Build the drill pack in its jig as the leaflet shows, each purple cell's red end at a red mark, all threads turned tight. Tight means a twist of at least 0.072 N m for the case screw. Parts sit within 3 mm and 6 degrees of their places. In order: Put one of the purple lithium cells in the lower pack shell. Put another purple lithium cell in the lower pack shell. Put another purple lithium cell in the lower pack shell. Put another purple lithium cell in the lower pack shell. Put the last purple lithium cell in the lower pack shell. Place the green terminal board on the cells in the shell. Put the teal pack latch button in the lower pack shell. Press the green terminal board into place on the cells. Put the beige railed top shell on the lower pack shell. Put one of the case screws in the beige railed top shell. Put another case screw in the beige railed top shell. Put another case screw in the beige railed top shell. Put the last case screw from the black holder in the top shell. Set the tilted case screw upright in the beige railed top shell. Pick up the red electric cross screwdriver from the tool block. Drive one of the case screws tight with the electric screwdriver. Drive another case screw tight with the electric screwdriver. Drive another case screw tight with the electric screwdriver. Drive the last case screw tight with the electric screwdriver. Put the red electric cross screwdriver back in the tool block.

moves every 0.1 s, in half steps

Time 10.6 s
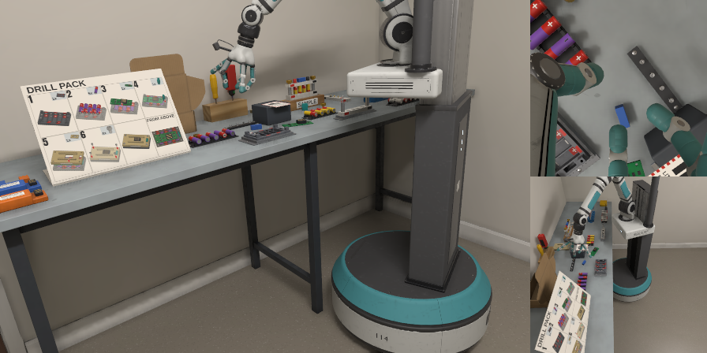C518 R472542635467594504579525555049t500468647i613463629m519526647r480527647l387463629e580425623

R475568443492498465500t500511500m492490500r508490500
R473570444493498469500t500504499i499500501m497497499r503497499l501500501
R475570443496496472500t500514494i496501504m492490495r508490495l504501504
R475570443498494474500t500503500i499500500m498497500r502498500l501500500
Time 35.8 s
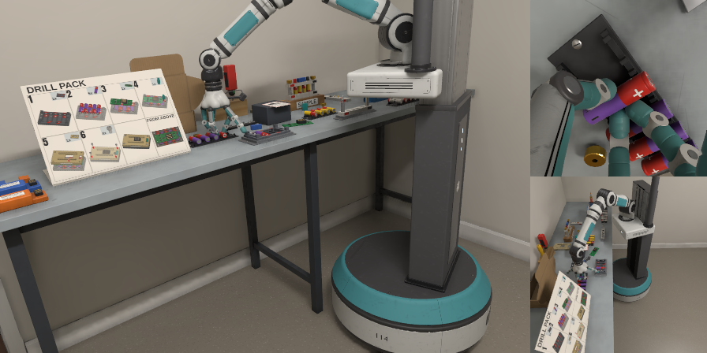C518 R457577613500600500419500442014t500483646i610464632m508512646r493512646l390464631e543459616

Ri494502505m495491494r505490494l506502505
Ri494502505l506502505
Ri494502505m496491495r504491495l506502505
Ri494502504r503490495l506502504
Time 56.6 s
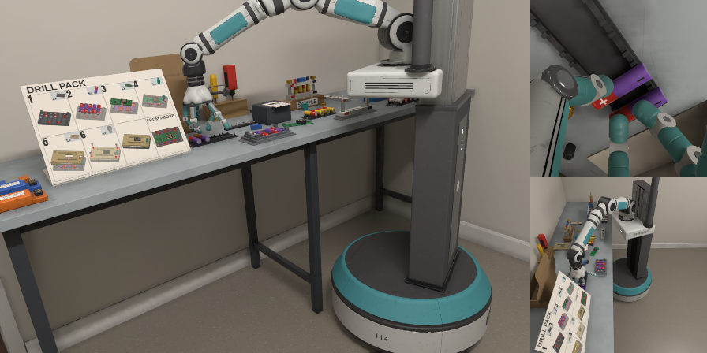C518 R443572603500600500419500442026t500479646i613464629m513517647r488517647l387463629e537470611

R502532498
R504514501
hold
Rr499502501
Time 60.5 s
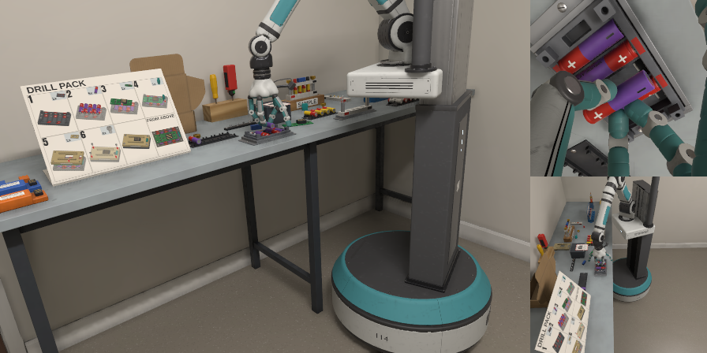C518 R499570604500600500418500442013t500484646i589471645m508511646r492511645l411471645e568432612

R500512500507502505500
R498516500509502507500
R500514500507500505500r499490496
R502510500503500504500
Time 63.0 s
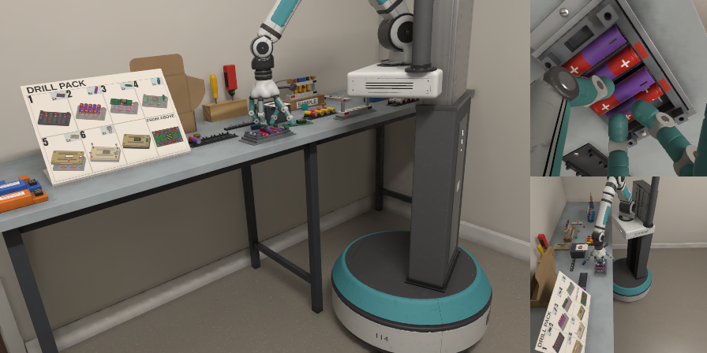C518 R500570604499600500418499443023t500480646i606466636m512516646r488516646l397467637e569432612

Rl492497494
R502500502i504499497l494498494
Ri504499496
Ri504499496
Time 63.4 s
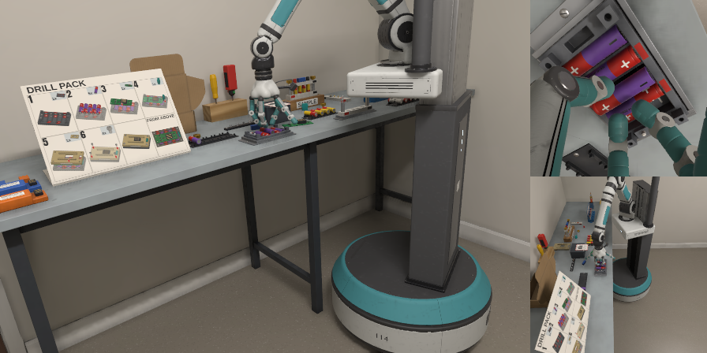C518 R500570604500600500418500443024t500480646i610465632m512516647r488516647l390464632e569432612

Ri503499497
Rl498499498
R502498502l498499498
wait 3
Rt500503500m498498500r502498500l495499495
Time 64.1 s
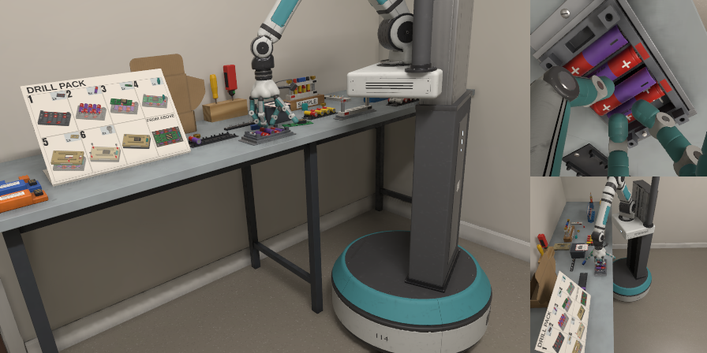C518 R500570605500600500418500443024t500480646i613464629m512516647r488516647l392465634e569432612

Rt500504500m497496500r503496500
hold
Rt500504501m497496500r503496500
Rt500504501m497496500r503496500
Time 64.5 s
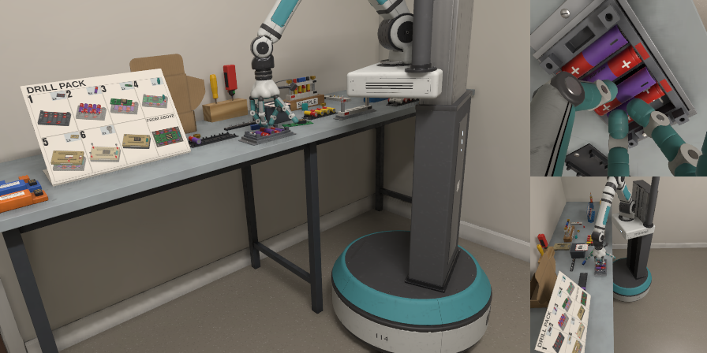C518 R500570605500600500418500443014t500485647i613464629m509512647r491512647l392465633e569432612

Rt500504500m497496500r503496500
Rt500506500m496496500r504496500
Rt500506500m496495500r504495500
Rt500505500m496495501r504495501
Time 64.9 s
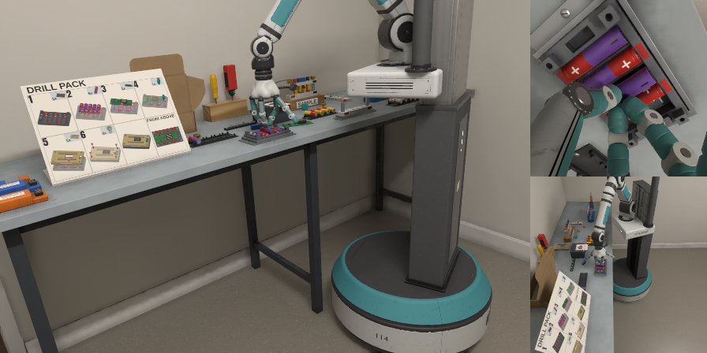C518 R500570605500600500418500443004t500491647i613464629m507508648r493508648l392465633e569432612

Rt500506499m495494501r505494501
R502502500t500509495i498500502m493492494r507492494l497499497
R502508500t500518488i494502505m487485486r513485486l499499499
R504512501t500521485m484481484r516481484l504501503
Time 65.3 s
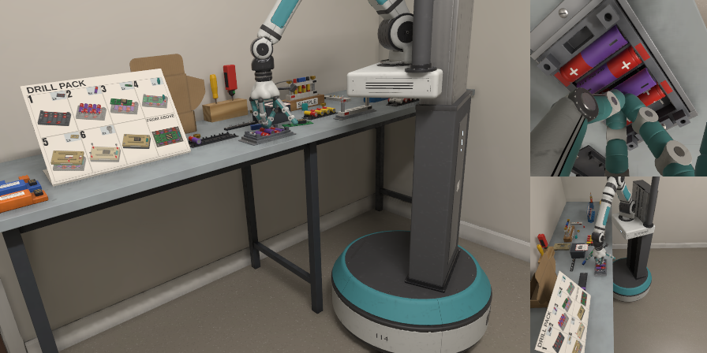C518 R500572605500600500418500443000t500496645i610464632m506505648r494505648l392465634e568432612

R504514501t500514491i494502505m488487491r512487491l509503507
R504518501t500506496i494502505m492493496r508493496l509503507
R504520501t500501499i494502505m495498498r505498498
R504518501i494502504l498499498
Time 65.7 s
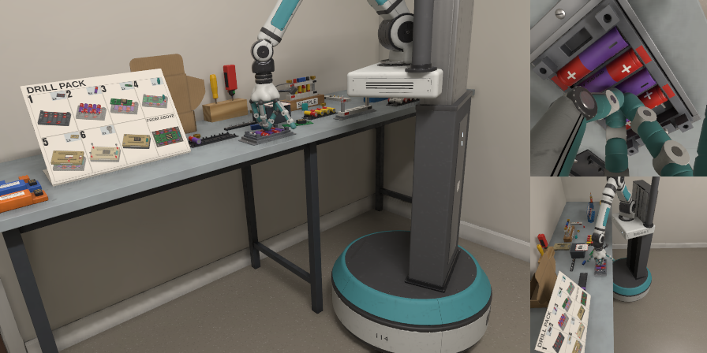C518 R500573605499600500418499443000t500493646i603467638m506504649r494504649l402468641e567433612

Rt500502498i495501503m495499498l495498496
Ri498501501m496499498r504499498l494498495
Rl493498495
R506514501l493498495
R506506501t500501499i502499499m497501499r503501499l493498495
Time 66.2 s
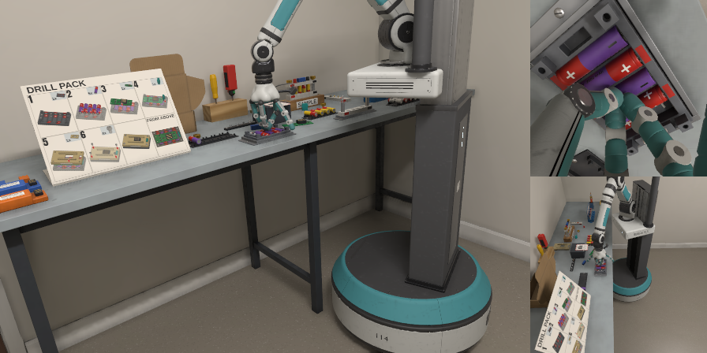C518 R500573604499600500418499443000t500493646i600468639m506503648r494503648l398467638e566433612

R506492501t500494500i506498495m501507500r499506500l493498494
R486476500499500506500t500486501i511496492m508515502r492515502l493498494
R453458499497500519500t500485501i511496491m509516501r491515501l493498494
R431454497495500529500m506510499r494510499l493498494
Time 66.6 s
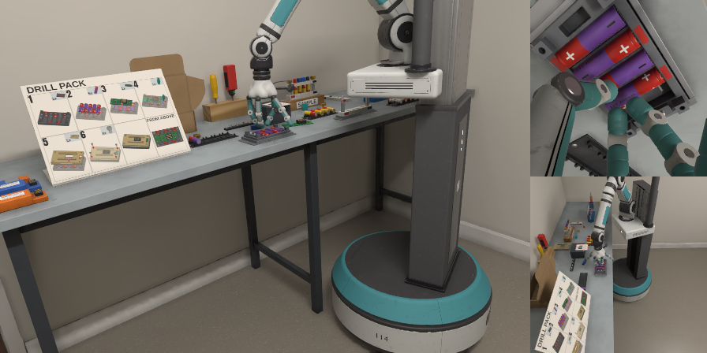C518 R495569604493600499418493443020t500482647i610464632m511514649r489514649l391465633e569432612

R424460496494502537500t500496500r498504498l496499496
R418470495493502534500m500500498l498499498
R408480495493500519500
R400492496491500508500l497499497
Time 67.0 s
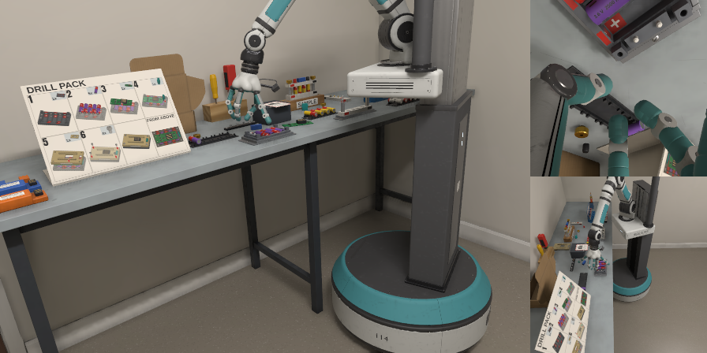C518 R475562602472596493421473445029t500478647i611464631m513518647r487518647l389464631e567433613

R400498496490498502500t500501500m499499500r501499500l498499498
R402502496490498500500
R402508496489498498500
R402516496491496497500
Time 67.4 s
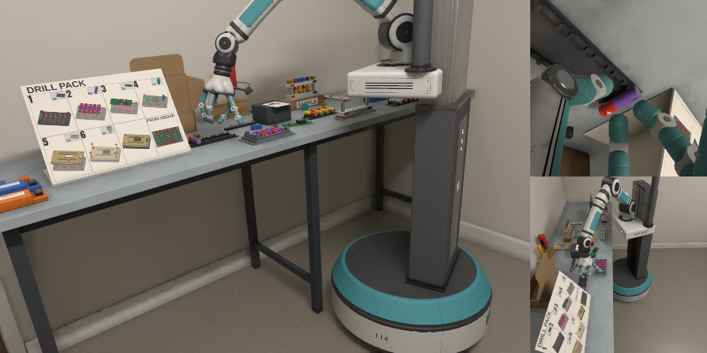C518 R453563601474595486421470446027t500479647i611464631m513517647r488517647l387463629e553445614

R404522495492496501500
R428516495492496503500
R469504499
R496496501
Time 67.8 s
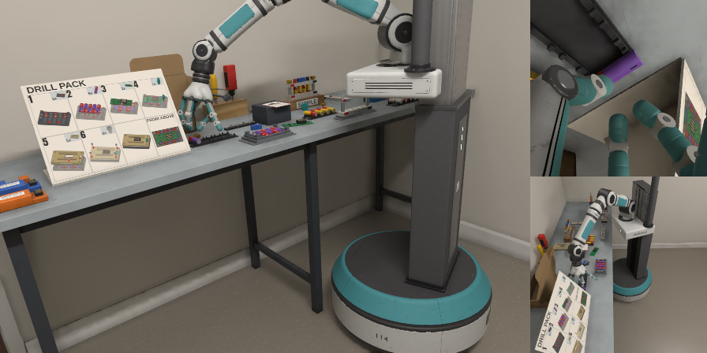C518 R437567599475595481423468445026t500479647i611464631m512517647r488517647l387463629e543458615

hold
hold
R500522498
R498544498
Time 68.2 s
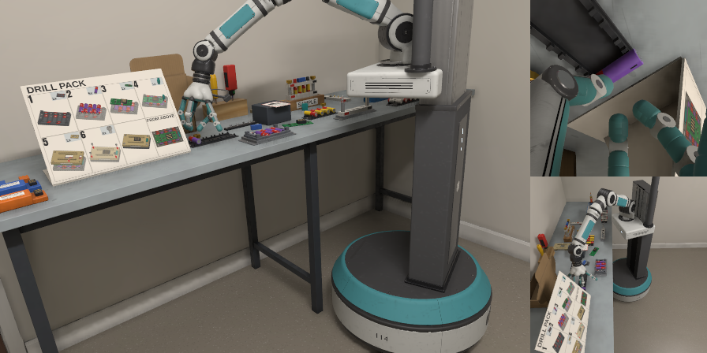C518 R437569599474595481423468445026t500479647i611464631m512517647r488517647l387463629e542459615

R498544500
R500530500500500502500
R504516501
hold
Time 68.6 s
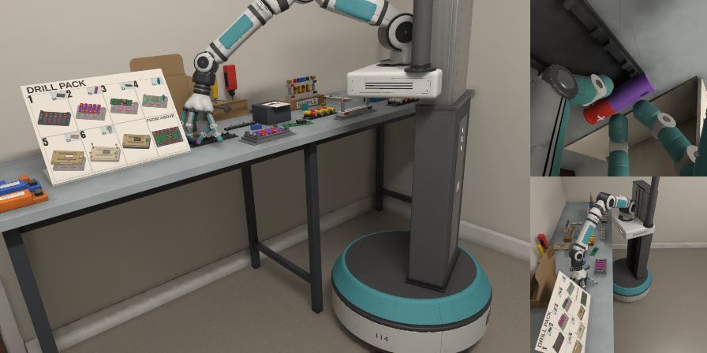C518 R436577599473594481423467445026t500479647i611464631m512517647r488517647l387463629e540463615

hold
R502496500
hold
hold
R502496500
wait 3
Rt500503500m497497500r503496500
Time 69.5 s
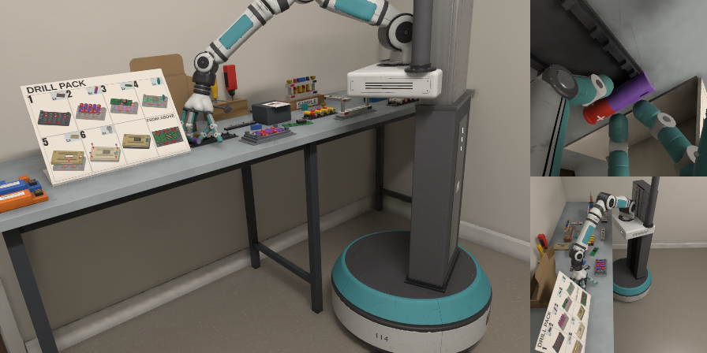C518 R436577599473594481423467445026t500479647i611464631m512517647r488517647l387463629e540463615

Rt500505500m497495500r504495500
Rt500505500m497495499
Rt500505500m496495499r504495499
Rt500501500m499499500r501498499
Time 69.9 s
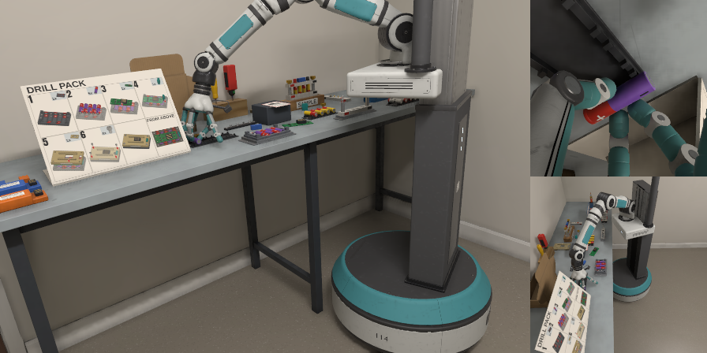C518 R436577599473594481423467445017t500483647i611464631m509513647r491513648l387463629e540463615

Rt500505497i501500499m497496498r503495497l501500501
Rt500510494i498501502m495493495r506491494l504501504
Rt500514492i495502505m494490493r507489493l507503507
Ri493502506l507503506
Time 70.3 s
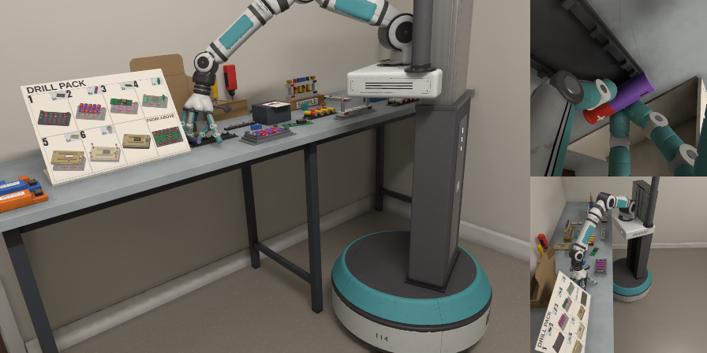C518 R436577599473594481423467445013t500484646i608465634m507512646r493512646l391465633e540463615

Ri493502506m496491495l507503506
Ri494502505r505490494l506502505
hold
Ri497501502r504489494l502500501
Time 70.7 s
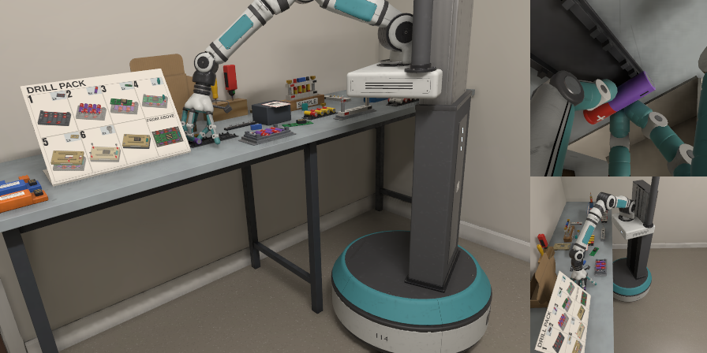C518 R436577599473594481423467445013t500484646i601467639m507511646r493512646l399468639e540463615

R502488500
R502468500
R522454498502500498500t500513492i501500499m498491496l503501502
R558450497503502493500
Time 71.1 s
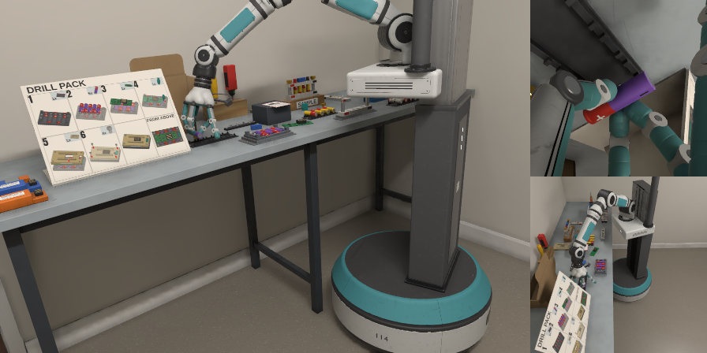C518 R440570599475595482423469445013t500484646i596469642m507511646r493511646l401468640e542459614

R584456495507502493500r504489494l504501502
R596468495509502494500
R602482494509504494500
R604492493512504496500r503489494l503501502
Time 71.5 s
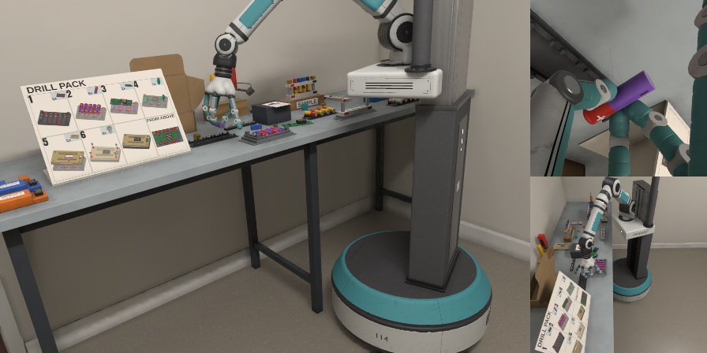C518 R461564598478597489420475445013t500484646i595469643m508511646r493511646l405469642e555444613

R602500494511502492500l504502502
R602508494510500484500
R599516496510498476500
R594522495511498470500t500514492m499491495l502501501
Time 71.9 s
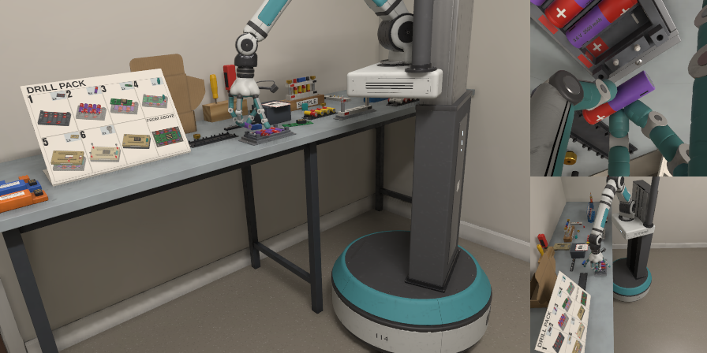C518 R483567597490599497418490443013t500484646i595469643m507511646r492511646l409471644e563436610

R572518496508498472500
R534508499
R508500499501500496500
R502498500m499491496r502488494l501500500
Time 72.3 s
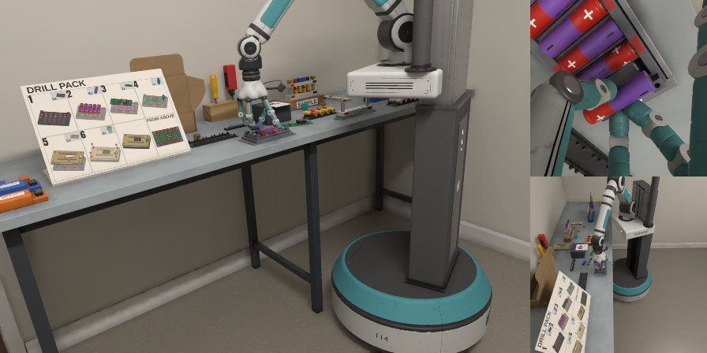C518 R490569597500600500418500443013t500484646i595469643m508511645r493511646l410471645e563436609

hold
R502504502502500502500
R500514502507500505500
R500518500509498507500
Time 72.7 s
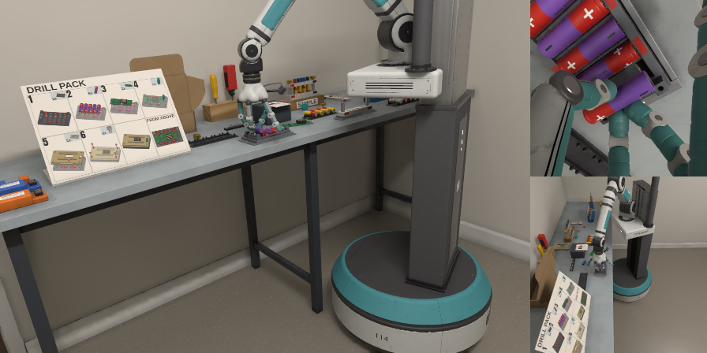C518 R490572597498600504418500443013t500484646i595469643m508511646r492511646l411471645e563437608

R500516500
R502508500503500504500
R504504499m500491496r501489495
hold
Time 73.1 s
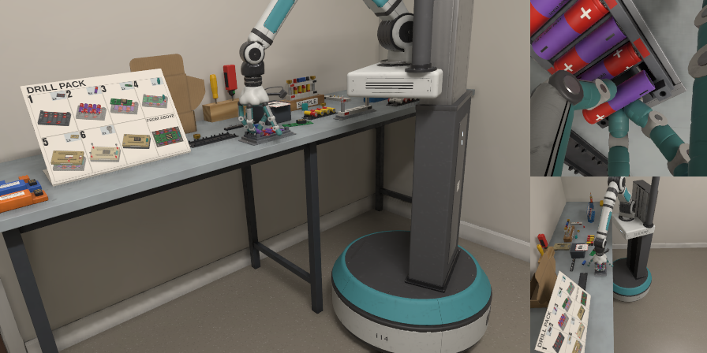C518 R490573597495600506418499442012t500483646i595469643m508510645r493510646l411471645e562437607

R506504497
R506504497500500498500
R504502499495500495500m501492497r500490496
R502502502493500495500
